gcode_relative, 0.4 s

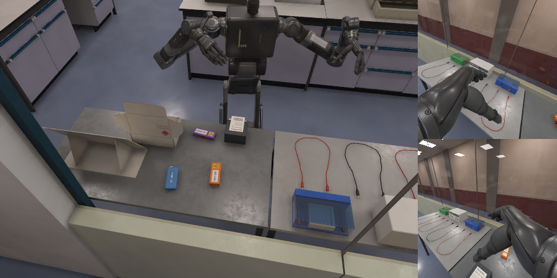R 406 -158 479, 22 71 -67, 91 10 40, 96, tips 15 -12 123, 21 106 124, 4 106 125, -13 107 122, -28 104 102. L 407 409 433, 56 -53 -64, -76 -64 -13, 96, tips 15 12 123, 21 -106 124, 4 -106 125, -13 -107 122, -28 -104 102. Base. Camera 1553 -178 1236, -65 -3 -76, -3 100 -2

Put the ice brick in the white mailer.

T1 G91 G1 X0.7 Y1.6 Z0.0
T2 G91 G1 X0.7 Y1.5 Z-0.6
M100 (base) 54.5 16.1 8.0
